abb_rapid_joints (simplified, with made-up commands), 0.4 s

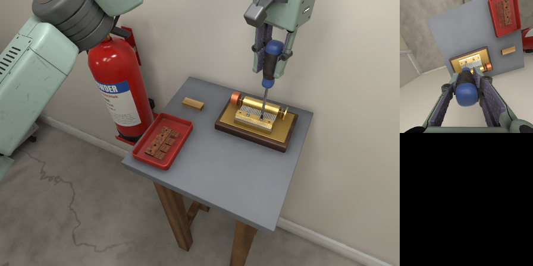R joints 21 109 77 67 76 109 130, 551 -490 221, -1 0 -100, 67 74 -1, 28. Torso joints 616. Base. Camera 116 -397 547, 62 8 -78, 7 -100 -5
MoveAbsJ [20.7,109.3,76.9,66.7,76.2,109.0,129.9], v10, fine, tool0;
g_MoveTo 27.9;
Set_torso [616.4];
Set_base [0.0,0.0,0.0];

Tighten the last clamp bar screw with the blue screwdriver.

MoveAbsJ [20.4,111.8,79.7,66.6,73.2,107.6,87.0], v30, fine, tool0;
g_MoveTo 0.0;
